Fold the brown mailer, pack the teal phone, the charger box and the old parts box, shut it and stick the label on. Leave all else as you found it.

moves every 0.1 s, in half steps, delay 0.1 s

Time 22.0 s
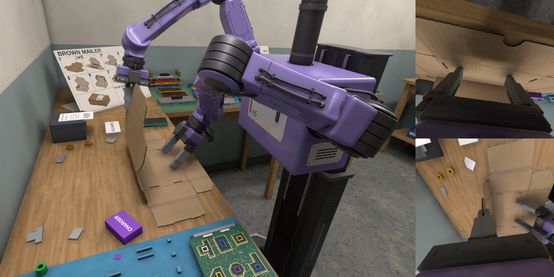C527 R440578440488595473589523540002e510483486 L474613423440575473541500409094e510525369

R529508503496496505500e492540624
R537510502496494502500e464590673
R526504506494498508500e454640704
R527506512488500514500e464674702
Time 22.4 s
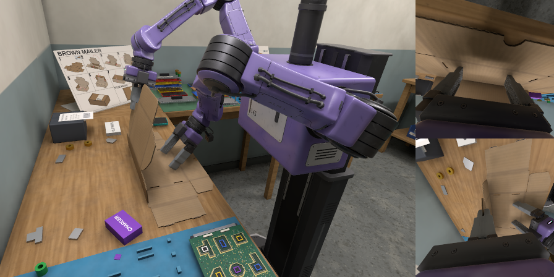C527 R445578442483594471587528541002e511487502 L474613423440575472542500409094e510525369

R530510517487502518500e479704684
R540514521486500517500e493718651
R544516522487500515500e501718613
R543520520489498509500e511698580
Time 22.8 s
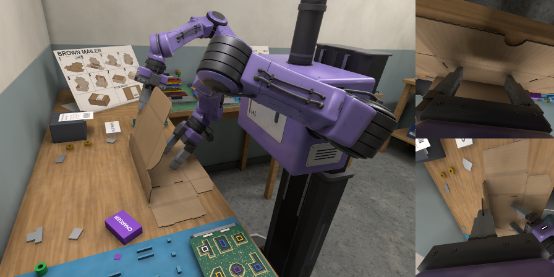C527 R450579444472590467583540538002e507514532 L474613423440575473542500409094e510525369

R540524518492498504500e514670548
R537528515
R532530514498498493500
R519524508500496487500
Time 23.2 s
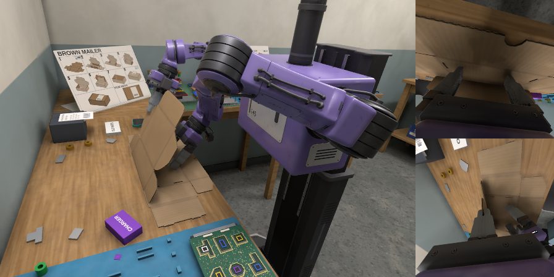C527 R457582447465587465580547536002e509543543 L474613423440575473541500409094e510525369

R502514501504496480500e490464494
R475498492510498466500e461376465
R452482483516498456500e437338434
R431472473521500447500e417328397
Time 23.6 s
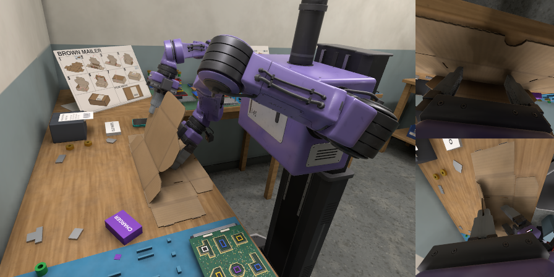C527 R457583447474591467584538538002e508542542 L474613423440575473541500409094e510525369

R412472465526500441500e398346357
R398476459528500435500e387378324
R392486454530500434500e383422303
R399496452529500441500e392470305
